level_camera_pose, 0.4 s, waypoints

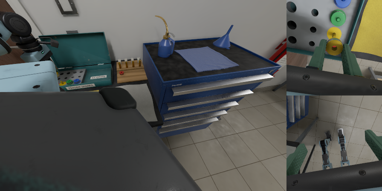R 367 47 40, 1 100 1, 58 0 -81, 110. L -463 297 413, 0 100 1, 19 1 -98, 29. Base. Head 54 49. Camera 393, 0 75 66, 100 0 0
R592512260501600501558500419110 L384574353500600501519501402029 B500500500 E500500

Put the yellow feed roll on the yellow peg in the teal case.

L384576353500600501519501402025
